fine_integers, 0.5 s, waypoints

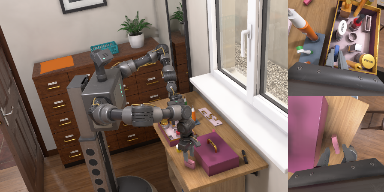R 554 -364 934, 0 0 -100, -61 -79 0, 40. L 500 76 915, 19 -49 -85, -93 -36 0, 12. Camera 603 -1687 2047, -16 87 -47, 98 10 -15
55421,-36363,93431,-29708,10170,3,4001,49977,7638,91470,22691,-15603,6471,1204

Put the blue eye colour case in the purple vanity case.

55420,-36385,93419,-29706,10169,7,4001,50005,7656,90734,22682,-15600,6480,27
